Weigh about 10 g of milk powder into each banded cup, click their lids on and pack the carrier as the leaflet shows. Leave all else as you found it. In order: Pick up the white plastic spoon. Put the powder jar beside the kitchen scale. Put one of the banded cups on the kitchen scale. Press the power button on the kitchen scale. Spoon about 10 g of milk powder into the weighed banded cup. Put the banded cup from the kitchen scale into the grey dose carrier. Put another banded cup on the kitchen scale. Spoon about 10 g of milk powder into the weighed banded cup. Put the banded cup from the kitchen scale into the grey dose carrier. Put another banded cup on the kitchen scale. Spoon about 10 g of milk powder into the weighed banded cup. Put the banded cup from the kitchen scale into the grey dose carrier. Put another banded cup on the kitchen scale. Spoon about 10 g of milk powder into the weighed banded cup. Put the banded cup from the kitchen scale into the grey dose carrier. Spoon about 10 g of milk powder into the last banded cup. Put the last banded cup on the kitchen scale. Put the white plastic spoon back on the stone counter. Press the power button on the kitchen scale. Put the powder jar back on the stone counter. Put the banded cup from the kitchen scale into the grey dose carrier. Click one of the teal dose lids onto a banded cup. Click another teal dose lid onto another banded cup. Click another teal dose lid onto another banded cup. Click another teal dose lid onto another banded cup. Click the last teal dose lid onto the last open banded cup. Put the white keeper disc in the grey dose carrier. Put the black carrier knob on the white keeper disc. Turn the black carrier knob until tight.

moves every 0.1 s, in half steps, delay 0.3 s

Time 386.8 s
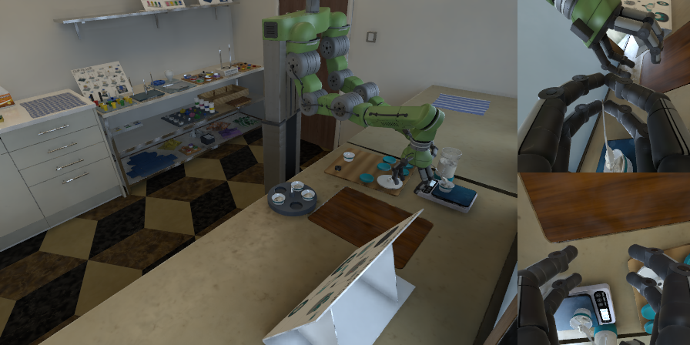C532 R628659476500600500440500580057t519463647i518536647m482536646r482464646e580606537 L651645501471498404436575517000t518507646i518494645m482493646r482507646e627620621

hold
hold
hold
hold
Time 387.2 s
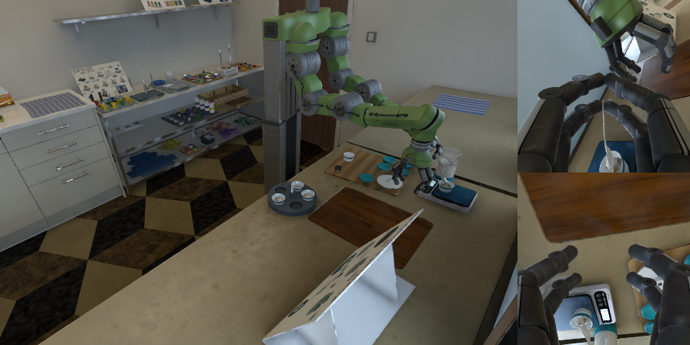C532 R628659476500600500440500580057t519463647i518536647m482536646r482464646e580606537 L653643501472498404430568519000t518507646i518494645m482493646r482507646e628619621

hold
hold
hold
hold
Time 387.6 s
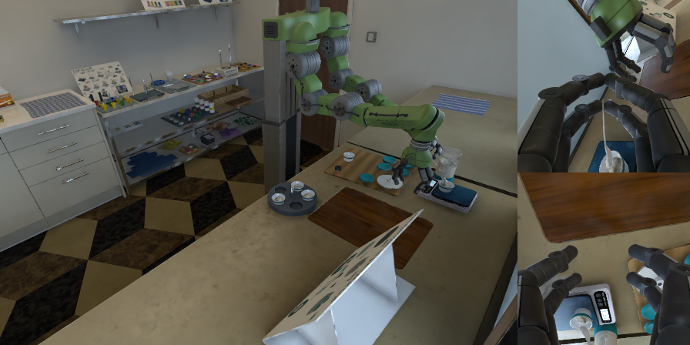C532 R628659476500600500440500580057t519463647i518536647m482536646r482464646e580606537 L653643501472498404430568519000t518507646i518494645m482493646r482507646e628619621

hold
hold
hold
L490506505497500489500e494514504
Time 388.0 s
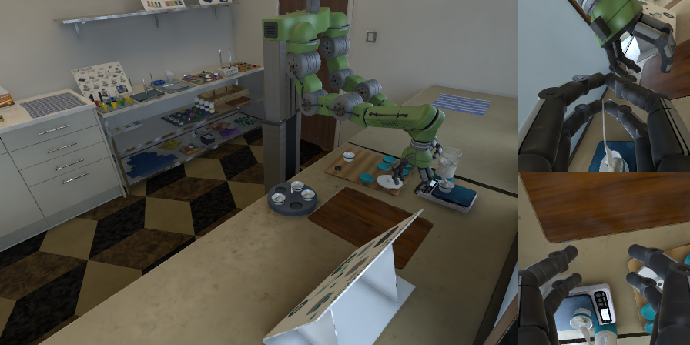C532 R628659476500600500440500580057t519463647i518536647m482536646r482464646e580606537 L653643501472498404430568519000t518507646i518494645m482493646r482507646e628619621

L483514507495500477500
L478522509491500470500
R501496504 L475524511491500465500
R512498508498490499500 L475532511491500465500
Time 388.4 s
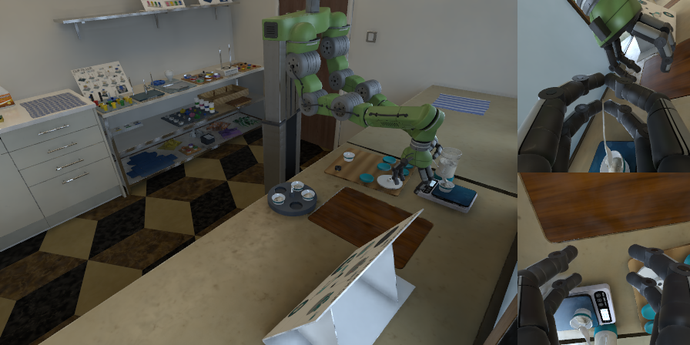C532 R628659476500600500439500580057t519463647i518536647m482536646r482464646e580606537 L652645501472499404434572519000t518507646i518494645m482493646r482507646e627621622

R531498515496478499500 L480532508489500463500
R555500525496460501500 L485532508489500463500
R578500532494444500500 L489528509491500465500
R589500536492434499500 L502500526493500477500
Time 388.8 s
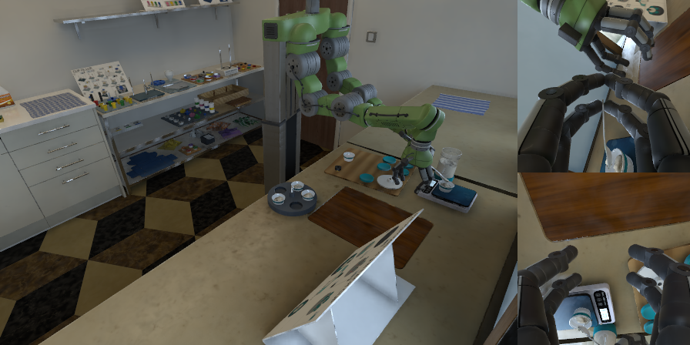C532 R630659477501600500435501576057t519463647i518536647m482536646r482464646e582606538 L647651502471499404454588513000t518507646i518494645m482493646r482507646e624627624

R590500539491432501500e553490511 L516466546496500488500
R592498541491432501500 L528440562498500493500
R590496539491432501500e558488511 L535428571499500496500
R589500538491432501500 L544434578499500497500
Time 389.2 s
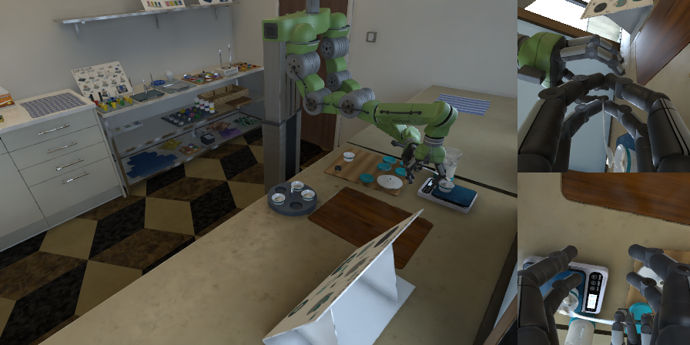C532 R647660483500600496410502543057t519463647i518536647m482536646r482464646e592603540 L646654506471499404474596507000t518507646i518494645m482493646r482507646e622630629

R583500534491436501500 L550448578
R565500528494452500500 L550464571499502508500
R542498518496470499500 L544474559504502520500
R518498508496486499500e514504503 L532462532509500535500
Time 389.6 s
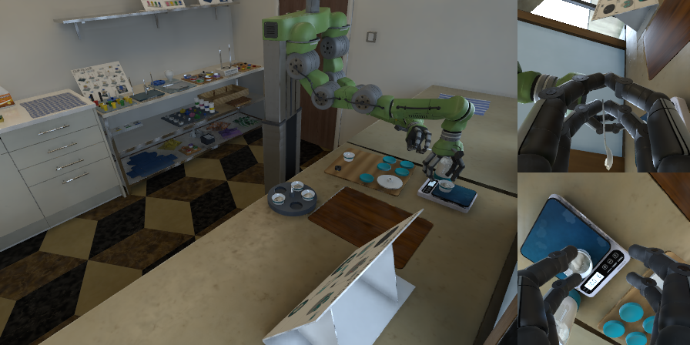C532 R667660491501600491400501493057t519463647i518536647m482536646r482464646e604597542 L655640521472500404478597506000t518507646i518494645m482493646r482507646e621629640

L523444508513500549500
L520436496513502555500
R496496501501500498500 L525440494513500557500
L534448492515500558500
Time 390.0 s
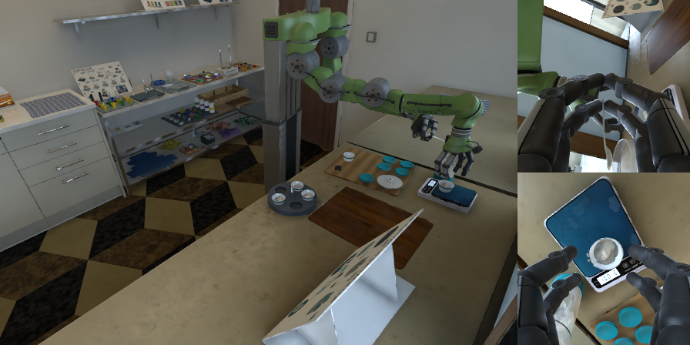C532 R675660494502599488404499474057t519463647i518536647m482536646r482464646e608597543 L664633531472499404460591511000t518507646i518494645m482493646r482507646e624625642

L540454492515500556500
L545460492515500556500
L543466491514498553500
L537474491511498544500
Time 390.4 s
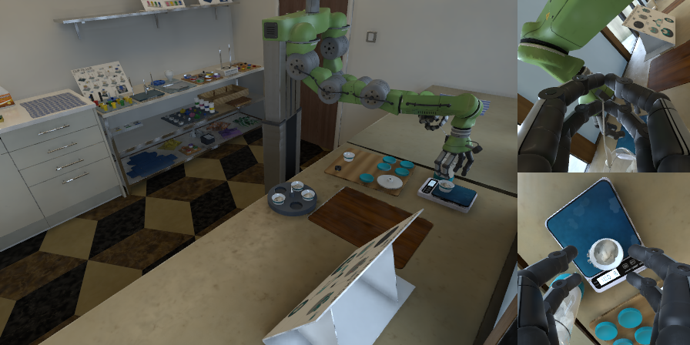C532 R675660493503599488404500474057t519463647i518536647m482536646r482464646e608597543 L672619528472498404423560521000t518507646i518494645m482493646r482507646e630617639

L527484494508500532500
L515492499504500518500
hold
hold
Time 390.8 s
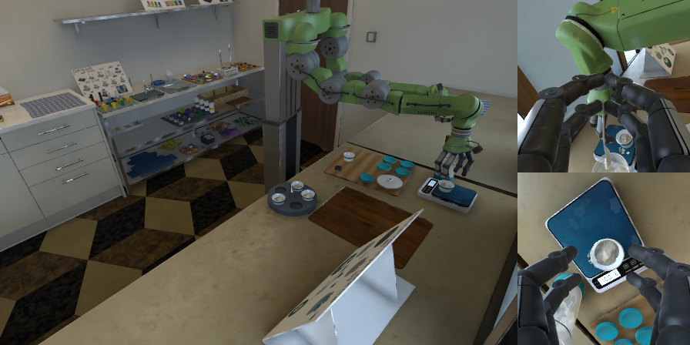C532 R675660493503599488404500474057t519463647i518536647m482536646r482464646e608597543 L680614526473497404408531525000t518507646i518494645m482493646r482507646e637610635

Le498538499
hold
Le500530500
hold
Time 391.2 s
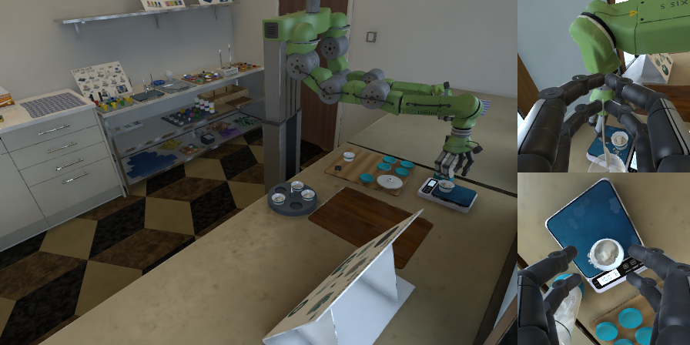C532 R675660493503599488404500474057t519463647i518536647m482536646r482464646e608597543 L681614526473497404407526525000t518507646i518494645m482493646r482507646e637610635

hold
R495498503
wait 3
R492512504500494500500e500496500 Le503486497
R491528503500490500500e497504501
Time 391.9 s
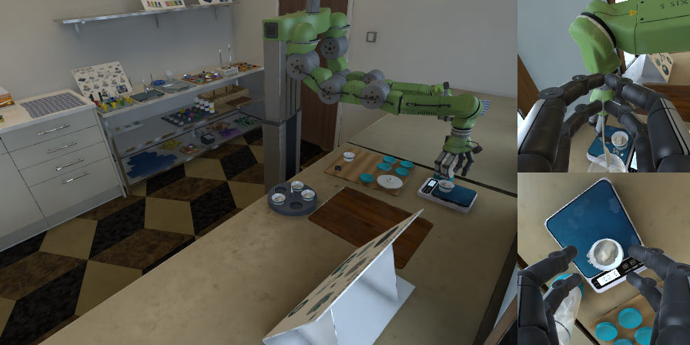C532 R675660493503599488404500474057t519463647i518536647m482536646r482464646e608597543 L681614526473497404407526525000t518507646i518494645m482493646r482507646e637611635

R491542503500490500500e497516501
R491550503500492500500
R493542502500494500500 L497496501
R497528503
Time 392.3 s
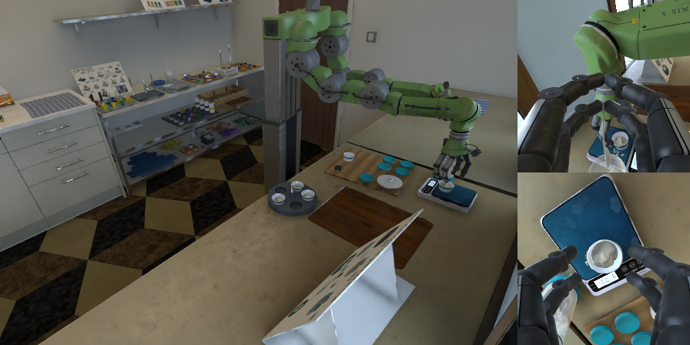C532 R674666493503599489405500468057t519463647i518536647m482536646r482464646e607599543 L681614526473497404407526525000t518507646i518494645m482493646r482507646e637610635

R497514503
hold
hold
Rt500503500i500497500m500497500r500503500
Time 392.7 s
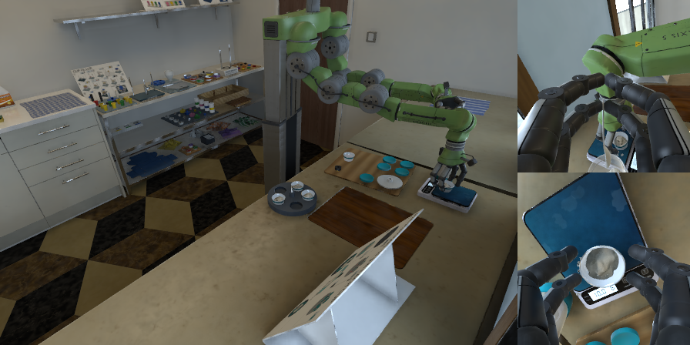C532 R674673493504599489406500466057t519463647i518536647m482536646r482464646e607601543 L681614526473497404407526525000t518507646i518494645m482493646r482507646e637610635

Rt500509500i500491500m500492500r500508500
Rt500512500i500488500m500488500r500512500
Rt500511500i500489500m500489500r500512500
Rt500504499i500494499m500494499r500506499
Rt500507498i500489497m500490498r500510498
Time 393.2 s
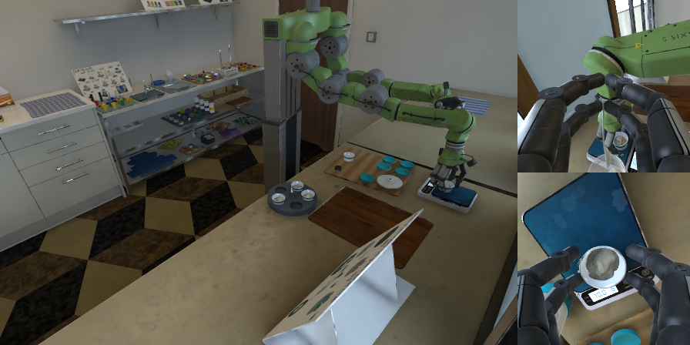C532 R674673493504599489406500466042t519471647i518529647m482530646r482470647e607601543 L681614526473497404407526525000t518507646i518494645m482493646r482507646e637610635

Rm500490497r500509497
R495488503
R495476503i500493498r500510497
R496462505
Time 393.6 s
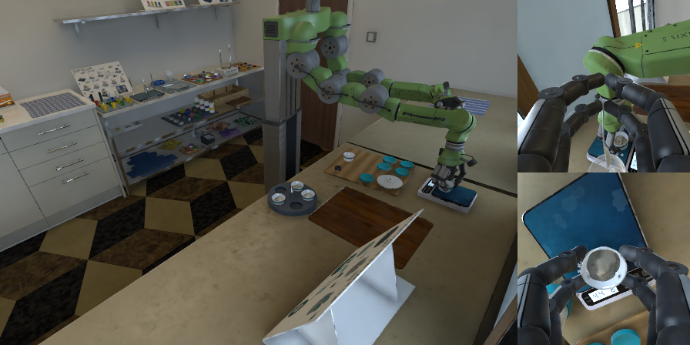C532 R674673493504599489406500466031t519476646i518523646m482524646r482475646e607601543 L681614526473497404407526525000t518507646i518494645m482493646r482507646e637610635

R496454505
R497458503
R495472503
R495486503500500500500
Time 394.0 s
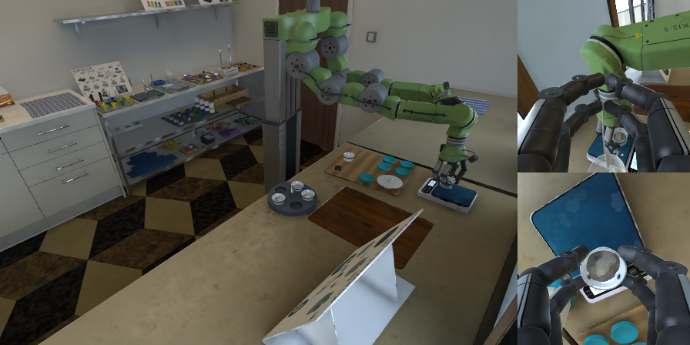C532 R674666493504599489406500466030t519477646i518523646m482524646r482475646e606600543 L681614526473497404407526525000t518507646i518494645m482493646r482507646e637610635

hold
hold
hold
hold
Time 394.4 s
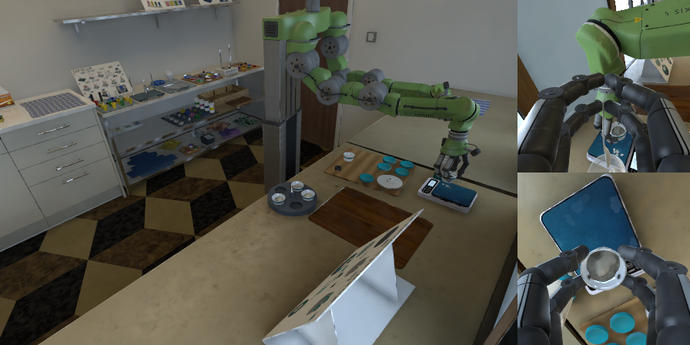C532 R674663493504599489406500466030t519477646i518523646m482524646r482475646e606598543 L681614526473497404407526525000t518507646i518494645m482493646r482507646e637610635

R480496502500506500500
R460498499500512500500
R432500496501522498500
R408500492503530497500
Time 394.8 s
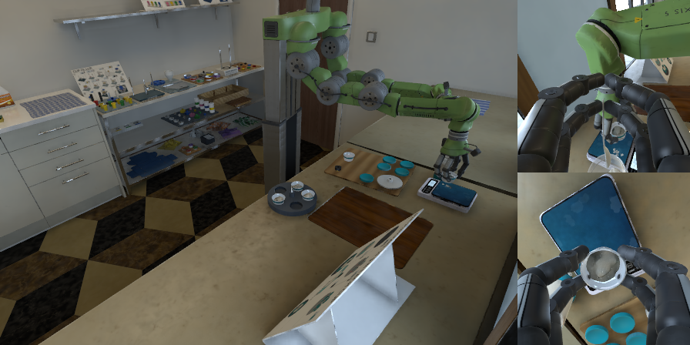C532 R671663493504599489405500469030t519477646i518523646m482524646r482475646e605599544 L681614526473497404407526525000t518507646i518494645m482493646r482507646e637610635

R392502489504536499500
R390502489504536499500
R389504491504536501500
R391502491504538501500
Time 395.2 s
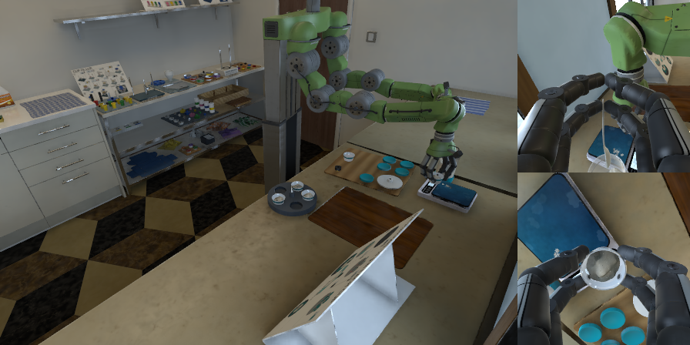C532 R654663492504599489401502488030t519477646i518523646m482524646r482475646e592610546 L681614526473497404407526525000t518507646i518494645m482493646r482507646e637610635

R392502489504538501500
R392502489504538501500
R392502489504536501500
R390500489503536503500
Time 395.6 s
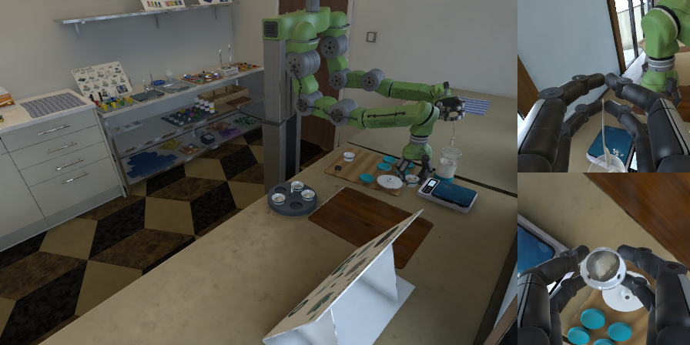C532 R631664489503600491401504515030t519477646i518523646m482524646r482475646e576618550 L681614526473497404407526525000t518507646i518494645m482493646r482507646e637610635

R390500489503538503500
R390500489502538501500
R390502489502538501500
R392502489503538503500
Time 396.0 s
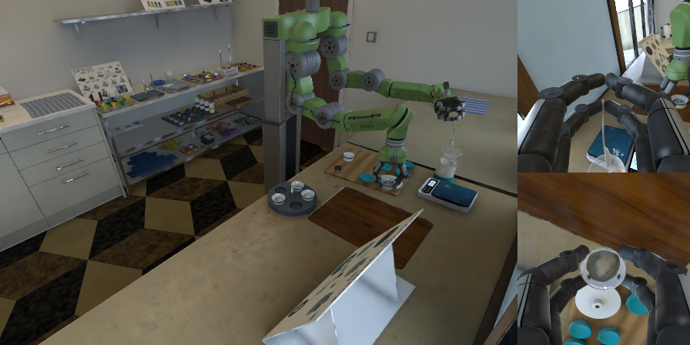C532 R607664487500600492409504542030t519477646i518523646m482524646r482475646e564621553 L681614526473497404407526525000t518507646i518494645m482493646r482507646e637610635

R392500489503536503500
R390500489502536501500
R390500489502538501500
R390500489502538501500
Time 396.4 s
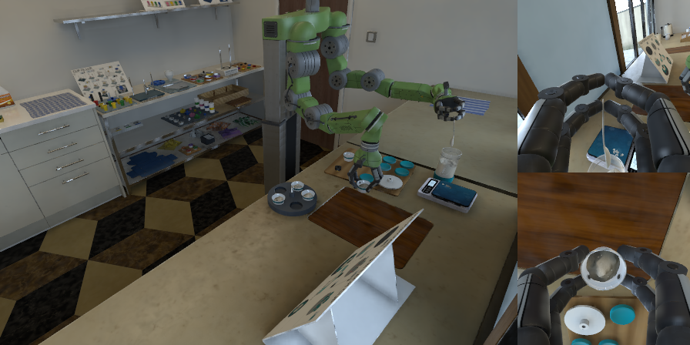C532 R584664484499600494424503565030t519477646i518523646m482524646r482475646e555623556 L681614526473497404407526525000t518507646i518494645m482493646r482507646e637610635

R392500489504538501500
R391502491503536503500
R391502491501536503500
R392504494502536501500
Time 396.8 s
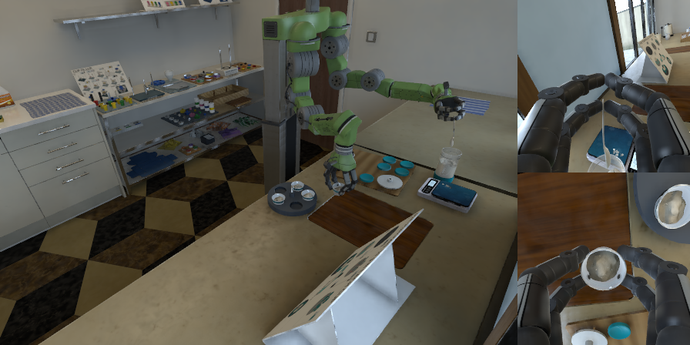C532 R560665482498600496446502584030t519477646i518523646m482524646r482475646e547624557 L681614526473497404407526525000t518507646i518494645m482493646r482507646e637610635

R394504494501536503500
R402506497501534503500
R425506498499526502500
R451504501499516502500
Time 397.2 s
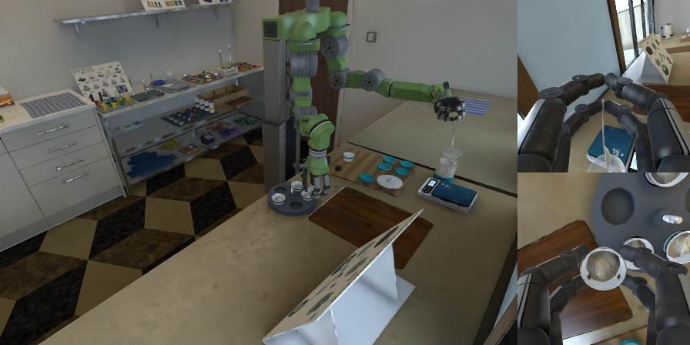C532 R537666480497600499470500595030t519477646i518523646m482524646r482475646e541624555 L681614526473497404407526525000t518507646i518494645m482493646r482507646e637610635

R476500503499508502500
hold
hold
hold
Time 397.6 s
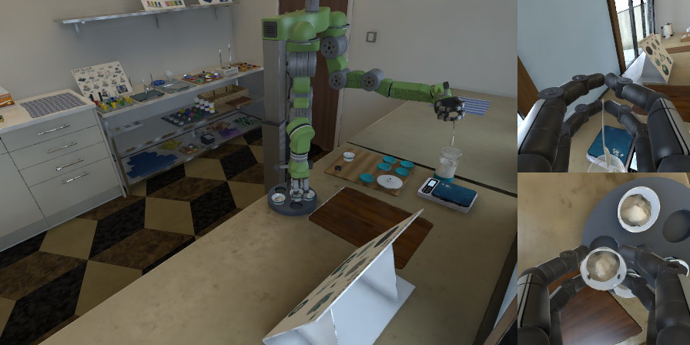C532 R525667480497600499484500599030t519477646i518523646m482524646r482475646e537624554 L681614526473497404407526525000t518507646i518494645m482493646r482507646e637610635

hold
hold
R501498503
hold
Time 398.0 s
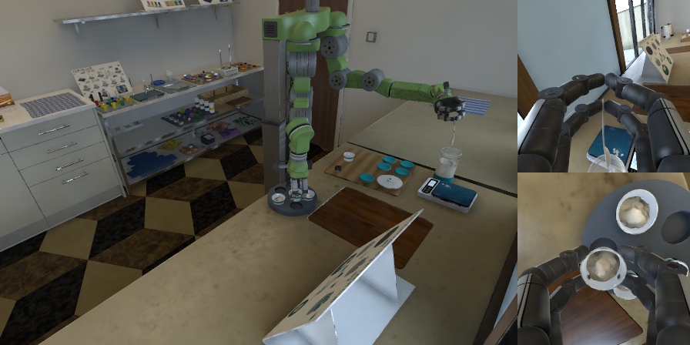C532 R525667480496600499484500599030t519477646i518523646m482524646r482475646e537624554 L681614526473497404407526525000t518507646i518494645m482493646r482507646e637610635

R501498503
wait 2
R499508504
R499520504
R499530504
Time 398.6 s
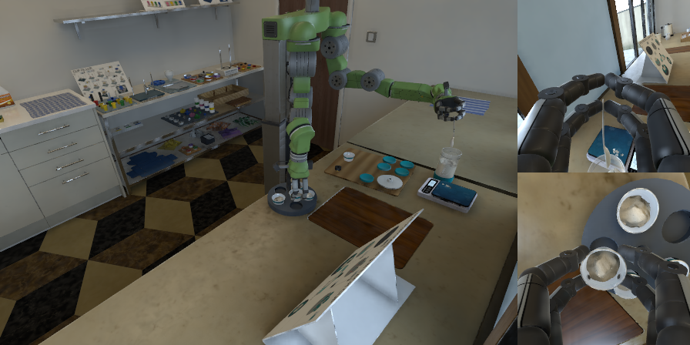C532 R526667480496600499484500599030t519477646i518523646m482524646r482475646e538624554 L681614526473497404407526525000t518507646i518494645m482493646r482507646e637610635

R501534504
R501530503
R499526502
R499520502
